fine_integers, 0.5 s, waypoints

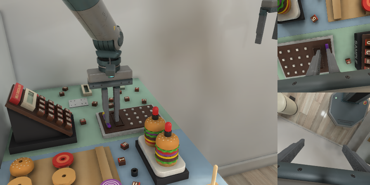R 317 -307 198, 0 0 -100, 0 100 0, 128. L 361 474 42, 1 0 -100, 31 95 1, 19. Base. Camera -257 807 460, 74 -52 -43, -58 -81 0
31717,-30704,19804,2,-31396,23,12800,36110,47415,4155,4987,30925,82,1925,0,0,0

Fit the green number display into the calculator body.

31715,-30729,19793,2,-31404,14,12800,39672,44512,9885,4931,31024,39,3324,-14,-1,6
